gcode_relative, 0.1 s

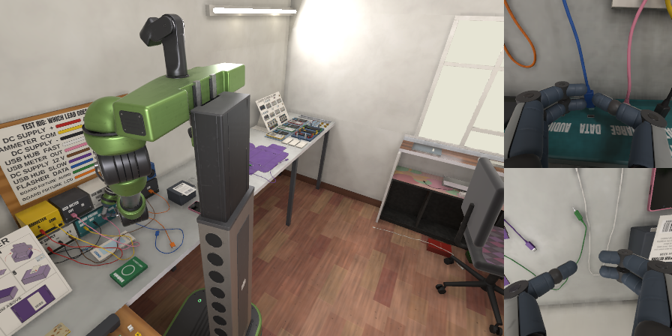R 255 -541 962, 0 0 -100, 25 97 0, 28, tips 0 -23 129, 12 22 130, -12 22 130. L 543 -80 840, 5 -9 -99, 36 93 -7, 6, tips 0 14 128, 12 -10 130, -12 -8 132. Base. Camera -449 709 1757, 28 -82 -50, -94 -33 2

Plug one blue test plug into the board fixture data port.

T1 G91 G1 X0.0 Y0.0 Z0.0 A0.0 B0.0 C0.0 S28.3
T2 G91 G1 X-0.4 Y0.2 Z0.0 A0.0 B0.0 C0.0 S0.0
T2 M100 (thumb) 0.0 2.5 1.6
T2 M100 (index) 0.0 -2.6 0.8
T2 M100 (middle) 0.0 -1.9 0.2
